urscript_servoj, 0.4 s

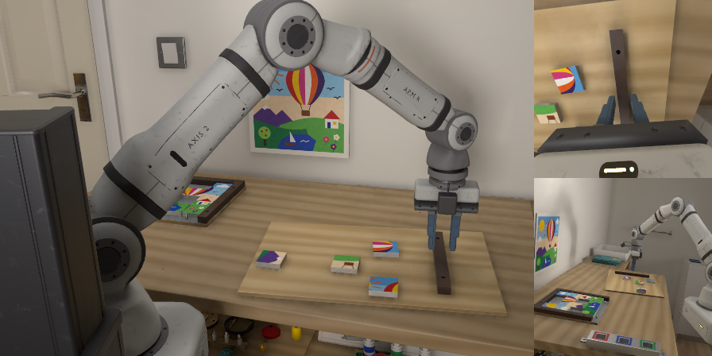R joints 62 43 84 0 54 -55, 349 -545 54, 0 1 -100, -13 -99 -1, 27. Torso joints 428. Base. Camera -669 -313 561, 94 9 -34, 8 -100 -4
servoj([1.0853, 0.7429, 1.4647, 0.0077, 0.9394, -0.9586])
rq_move(192)
set_torso([0.428])
set_base([0.000, 0.000, 0.0000])

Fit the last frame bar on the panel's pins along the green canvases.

servoj([1.0839, 0.7706, 1.4792, 0.0074, 0.8966, -0.9568])
